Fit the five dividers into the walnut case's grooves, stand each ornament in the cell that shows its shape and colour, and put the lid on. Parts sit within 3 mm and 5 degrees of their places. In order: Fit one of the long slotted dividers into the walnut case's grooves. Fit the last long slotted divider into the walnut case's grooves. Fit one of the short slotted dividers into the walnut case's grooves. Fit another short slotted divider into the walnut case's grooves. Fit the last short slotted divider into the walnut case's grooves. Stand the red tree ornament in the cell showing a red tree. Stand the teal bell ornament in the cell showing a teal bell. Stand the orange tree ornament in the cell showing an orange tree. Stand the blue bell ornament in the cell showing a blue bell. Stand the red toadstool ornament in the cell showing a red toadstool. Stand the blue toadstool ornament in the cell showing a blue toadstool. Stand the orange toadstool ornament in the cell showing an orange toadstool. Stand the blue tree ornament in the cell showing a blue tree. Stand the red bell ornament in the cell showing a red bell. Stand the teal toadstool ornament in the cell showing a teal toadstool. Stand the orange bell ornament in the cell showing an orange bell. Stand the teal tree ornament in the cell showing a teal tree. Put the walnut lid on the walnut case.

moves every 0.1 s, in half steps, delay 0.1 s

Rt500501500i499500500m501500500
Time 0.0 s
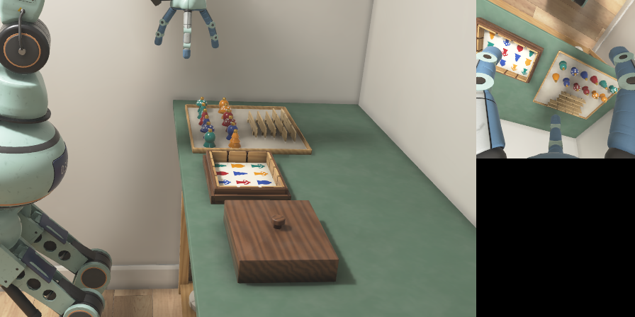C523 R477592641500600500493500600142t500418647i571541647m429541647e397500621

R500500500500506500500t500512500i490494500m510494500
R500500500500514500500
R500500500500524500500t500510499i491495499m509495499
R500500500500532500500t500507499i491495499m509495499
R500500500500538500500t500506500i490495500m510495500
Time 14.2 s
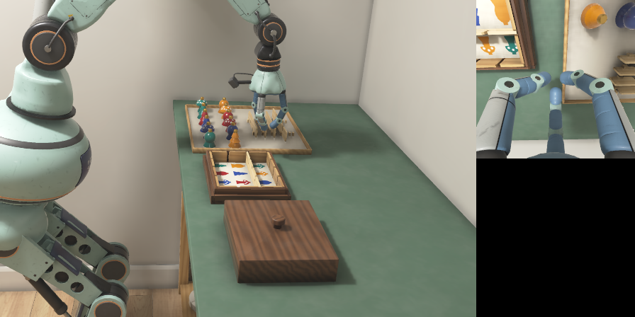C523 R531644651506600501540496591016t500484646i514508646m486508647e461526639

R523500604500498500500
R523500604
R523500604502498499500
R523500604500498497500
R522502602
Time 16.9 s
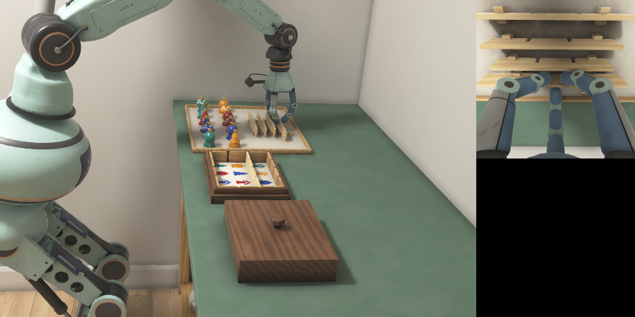C523 R543658706507600501538497593014t500485646i513507646m486508647e472554667

Rt500504500i496498500m505498500
Rt500504500i496498500m501500500
Rt500499500i498499500
Rt500508495i488494492m514492491
Rt500517489i478488483m525485482
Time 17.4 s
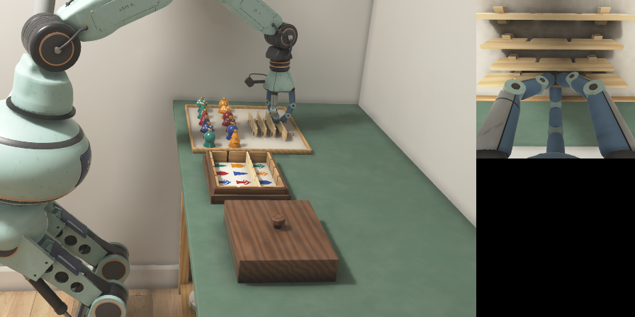C523 R543658706507600501538497593006t500490647i509505647m489506648e472554667

Rt500524484i471484474m532481472
Ri473486476m531482473
R500490500i474487477
R500470500t500521486
R499446496
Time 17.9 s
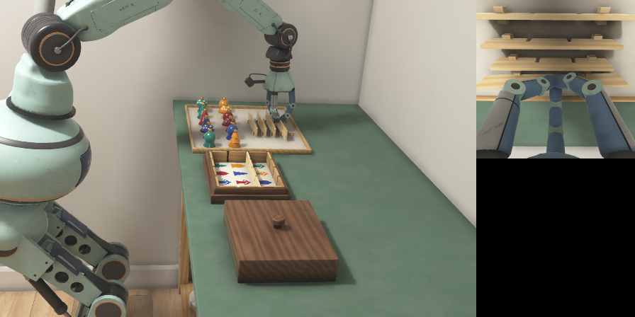C523 R543657706507600501538497592000t500493644i506501644m491505646e472553667

R497426490m530482474
R490426467500510500500
R480444439500528500500
R475468420500548500500
R474486416500568500500
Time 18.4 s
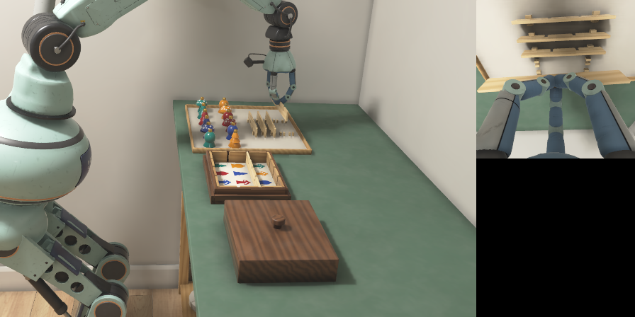C523 R540641699507600500546496589000t500493644i506501644m492505646e467541662

R475498420500580503500
R475500423500586503500
R475500423498586501500
R475500423498586501500
R476500425500584500500
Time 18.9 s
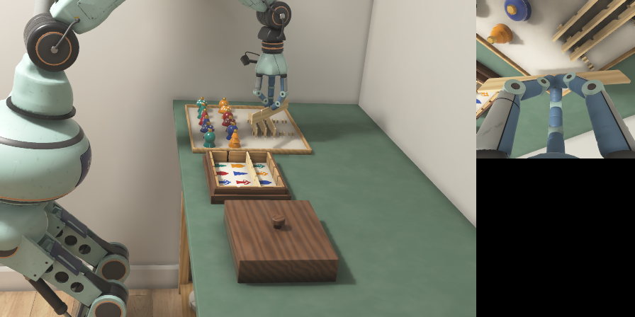C523 R534639679506600497591496542000t500493644i506501644m492505646e462530652

R476500425500586500500
R476498425498586501500
R476498425498586501500
R475500423500584500500
R476500425500584500500
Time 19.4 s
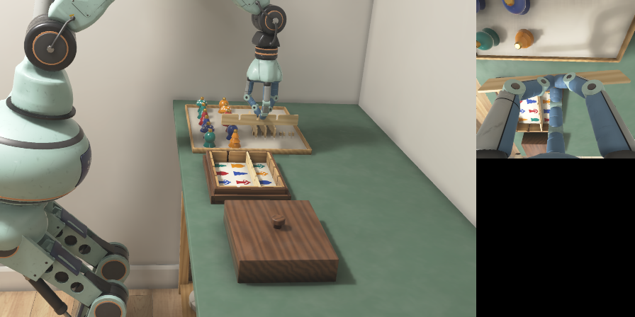C523 R527639656501600494590497456000t500493644i506501644m492505646e459525643

R476500425500586500500
R476500422498586501500
R476500422498584501500
R475500423500584500500
R475500423499584498500
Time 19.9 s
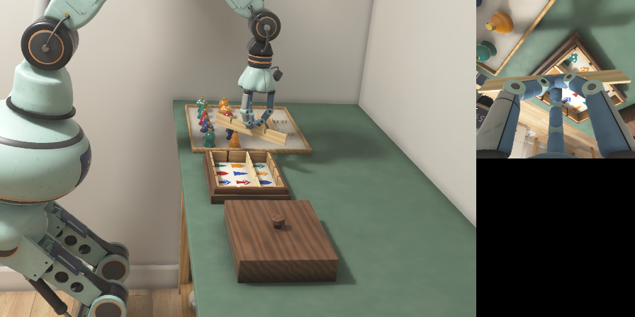C523 R521639637497600495539497408000t500493644i506501644m492505646e456521634

R474500419498584501500
R473506414498570501500
R473516411498546501500
R476528427498524501500
R485540456
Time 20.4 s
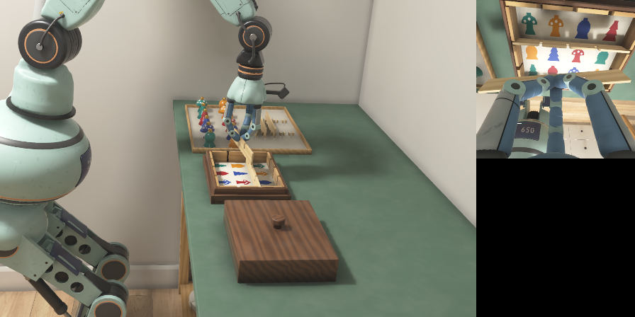C523 R513641613494600499466497406000t500493644i506501644m492505646e453519625

R495534481
R498516494
hold
hold
hold
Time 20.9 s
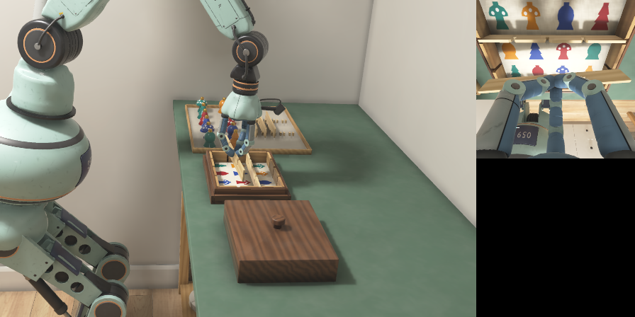C523 R511647606494600499462496407000t500493644i506501644m492505646e456522622

R500510500498510497500
R500518500496518495500
R498520501496512495500
R500520500499504498500
R500526500
